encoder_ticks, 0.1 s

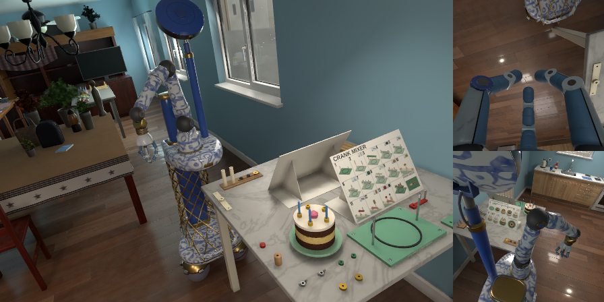R joints 50 1 -7 124 1 54 -101, 239 -277 250, 1 0 -100, 73 68 1, 23, tips 0 -19 147, 16 10 146, -17 10 146. Torso joints 584. Base. Camera 1731 -464 876, -84 35 -41, 45 88 -16
2621,2064,1967,3463,2056,2662,903,23,0,-19,147,16,10,146,-17,10,146,584,0,0,2048

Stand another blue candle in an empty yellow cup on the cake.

2621,2064,1967,3463,2056,2662,904,23,0,-20,147,17,10,147,-17,10,147,584,-1,8,2036
